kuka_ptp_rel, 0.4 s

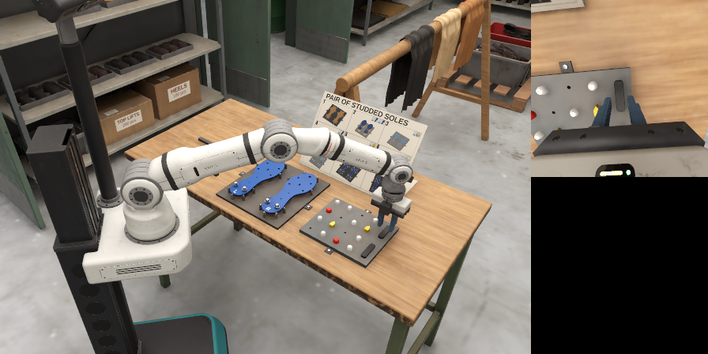R joints 5 67 47 0 66 -46, 795 -64 34, 1 1 -100, 65 -76 0, 29. Torso joints 552. Base. Camera 228 -1059 1022, 14 79 -59, 99 -17 0

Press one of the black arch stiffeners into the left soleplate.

PTP_REL {A1 0.00, A2 1.40, A3 -0.15, A4 0.00, A5 -1.27, A6 -0.01}
